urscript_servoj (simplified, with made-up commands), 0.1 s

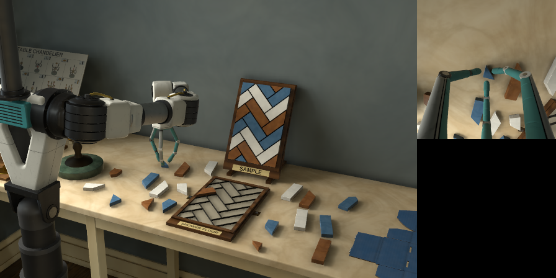R joints 80 15 -87 52 -99 84 -44, 661 -36 27, -1 0 -100, -15 -99 0, 31, tips 0 -22 199, 19 11 199, -18 11 199. Torso joints 391. Base. Camera -964 -1072 916, 82 42 -38, 46 -89 0
servoj([1.3909, 0.2702, -1.5149, 0.9147, -1.7272, 1.4589, -0.7694])
rq_move(211)
set_thumb([0.000, -0.022, 0.199])
set_index([0.019, 0.011, 0.199])
set_middle([-0.018, 0.011, 0.199])
set_torso([0.391])
set_base([0.000, 0.000, 0.0000])

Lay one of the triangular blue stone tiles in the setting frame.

servoj([1.3914, 0.2751, -1.5148, 0.9229, -1.7270, 1.4599, -0.7661])
rq_move(210)
set_middle([-0.019, 0.011, 0.199])
set_base([0.000, 0.000, 0.0003])
